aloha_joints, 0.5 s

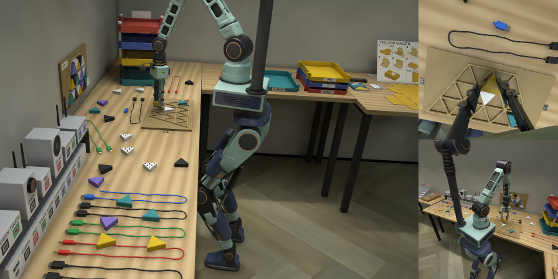R joints 15 33 11 126 -17 21 -31, 410 -33 75, 1 0 -100, 66 -75 0, 47. Torso joints 360. Base. Camera -204 1808 788, 16 -89 -43, -97 -21 7
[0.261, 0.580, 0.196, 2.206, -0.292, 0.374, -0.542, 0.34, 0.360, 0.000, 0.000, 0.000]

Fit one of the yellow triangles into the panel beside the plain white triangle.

[0.230, 0.631, 0.169, 2.208, -0.321, 0.331, -0.535, 0.30, 0.360, 0.000, 0.000, 0.000]
